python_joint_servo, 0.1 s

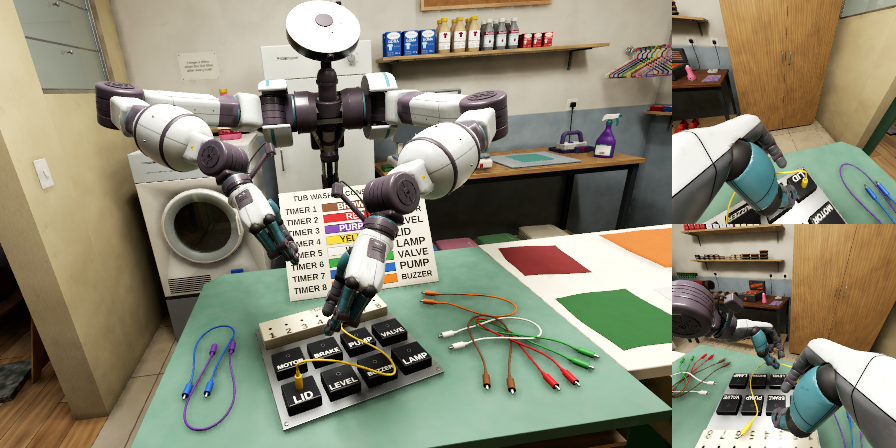R joints 126 57 -119 111 69 -31 78, 737 -161 219, 0 50 -87, 100 -1 -1, 14, tips 22 34 153, 23 83 155, 9 54 93. L joints 107 23 -103 76 71 -33 77, 894 -98 156, -4 -54 -84, -100 2 4, 17, tips 22 -32 153, 23 -84 155, 9 -54 93. Torso joints 509. Base. Camera 1442 -127 536, -93 8 -35, 11 99 -7
right.servo_j([2.202, 0.993, -2.080, 1.934, 1.200, -0.544, 1.368])
right.gripper.move(0.014)
right.move_thumb(0.022, 0.034, 0.153)
right.move_index(0.023, 0.083, 0.155)
right.move_middle(0.009, 0.054, 0.093)
left.servo_j([1.874, 0.397, -1.798, 1.328, 1.247, -0.580, 1.340])
left.gripper.move(0.017)
left.move_thumb(0.022, -0.032, 0.153)
left.move_index(0.023, -0.084, 0.155)
left.move_middle(0.009, -0.054, 0.093)
torso.move(0.509)
base.move(0.000, 0.000, 0.000)

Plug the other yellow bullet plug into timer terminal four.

right.servo_j([2.207, 0.995, -2.078, 1.938, 1.200, -0.547, 1.369])
left.servo_j([1.894, 0.332, -1.832, 1.270, 1.222, -0.559, 1.388])
left.gripper.move(0.016)
left.move_middle(0.009, -0.054, 0.092)
torso.move(0.508)
